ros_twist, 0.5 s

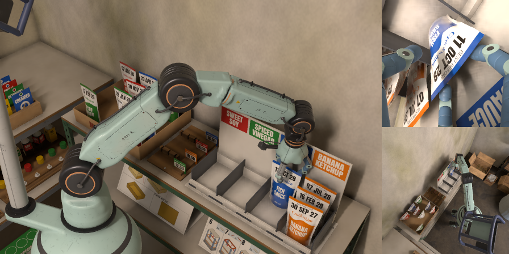R 272 -545 169, 15 3 -99, 94 -32 13, 64, tips 0 -40 147, 35 20 147, -34 20 147. Base. Camera -719 -572 1146, 72 26 -64, 33 -94 -1

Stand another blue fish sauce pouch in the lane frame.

twist: {linear: {x: 0.012, y: 0.159, z: 0.064}, angular: {x: 0.00, y: 0.00, z: 0.00}}
gripper: {position: 0.064}
thumb: {thumb_x: 0.000, thumb_y: 0.000, thumb_z: 0.000}
index: {index_x: 0.000, index_y: 0.000, index_z: 0.000}
middle: {middle_x: 0.000, middle_y: 0.000, middle_z: 0.000}
cmd_vel: {linear: {x: 0.000, y: 0.000}, angular: {z: 0.000}}
